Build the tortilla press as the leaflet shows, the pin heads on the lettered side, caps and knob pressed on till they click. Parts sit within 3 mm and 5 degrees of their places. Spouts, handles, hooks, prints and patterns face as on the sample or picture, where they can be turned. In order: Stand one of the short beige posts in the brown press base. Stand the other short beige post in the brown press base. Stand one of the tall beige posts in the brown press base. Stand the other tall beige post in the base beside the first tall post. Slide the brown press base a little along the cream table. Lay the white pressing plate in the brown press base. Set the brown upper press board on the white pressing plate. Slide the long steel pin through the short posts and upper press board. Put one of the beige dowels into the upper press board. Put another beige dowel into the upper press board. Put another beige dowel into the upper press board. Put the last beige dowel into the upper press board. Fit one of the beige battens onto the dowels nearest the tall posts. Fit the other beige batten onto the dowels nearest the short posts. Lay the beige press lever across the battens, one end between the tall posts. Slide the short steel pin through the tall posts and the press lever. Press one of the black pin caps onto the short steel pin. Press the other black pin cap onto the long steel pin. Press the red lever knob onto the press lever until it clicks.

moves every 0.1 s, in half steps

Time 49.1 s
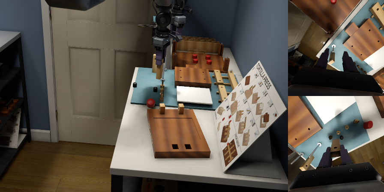C527 R528652641500600500458500409029e508550581 L549642708499600500545500411044e520548769

R517478403498488500500
R517482401498488500500
R519484400500488500500
R521488400500488500500
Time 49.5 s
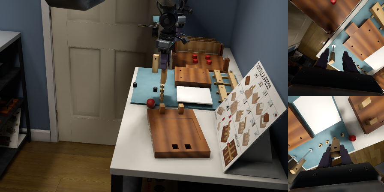C527 R532648619500600500466500406029e504545563 L549642708499600500545500411044e520548769

R519490400500488500500e469476436
R519494400500488500500
R519496398498488500500
R519498398498488500500
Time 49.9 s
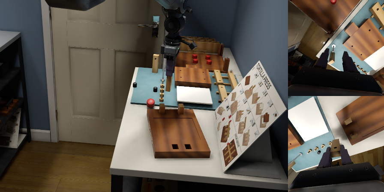C527 R535647599500600500474500403029e496541549 L549642708499600500545500411044e520548769

R519498400500488500500
R519500398500488500500
R519500400500488500500e471490466
R519500400500488500500
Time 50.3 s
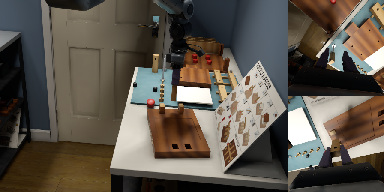C527 R540647574500600500485500401029e489539539 L549642708499600500545500411044e520548769

R519500398500488498500e469504464
R519502398500488498500e471516466
R519502400498488500500e476520472
R519504400498488500500e482524479
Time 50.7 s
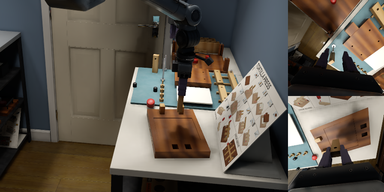C527 R543647555500600500493500400029e483541532 L549642708499600500545500411044e520548769

R519506398500486500500e485526481
R519508398500486500500e491524489
R519510400498488500500
R519510402498488500500e508522505
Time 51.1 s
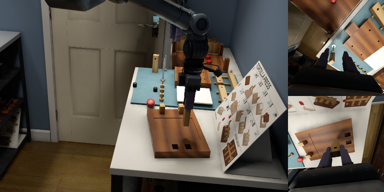C527 R548649529499600500504500400029e481546530 L549642708499600500545500410044e520548769

R519512408500488498500e511528507
R513532431500492500500e517540517
R507548457498494500500e519540519
R503546482
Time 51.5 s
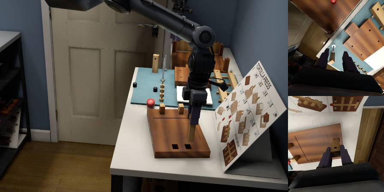C527 R550657516500600500510500400029e485554533 L549642708499600500545500410044e520548769

R502534496
R502518500
hold
hold
hold
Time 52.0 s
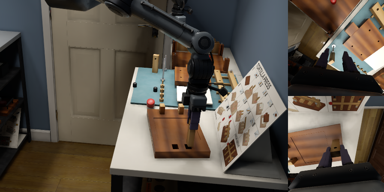C527 R551660516500600499510499400029e486557534 L549642708499600500545500411044e520548769

R500502498502502500500
R500506498
R498510498500502502500
R498510498
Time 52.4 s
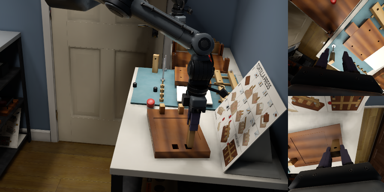C527 R551661516500600500509500400029e487558535 L549642708499600500545500411044e520548769

R500510500e502518504
R498510500
R496512500
R496518502
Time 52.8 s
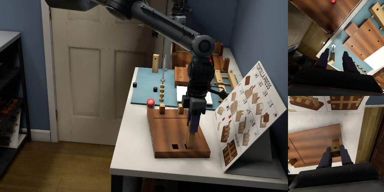C527 R551663515499600500508500400029e487561535 L549642708499600500545500410044e519548769

R494522502
R492528503
R492532503
R492536503
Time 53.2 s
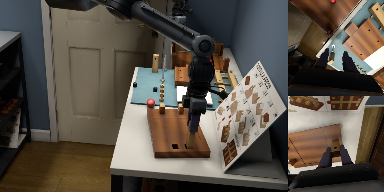C527 R551663515499600500508500400029e487561536 L550642707500600500545500411044e520548769

R496502504
R494502502
hold
R498502498
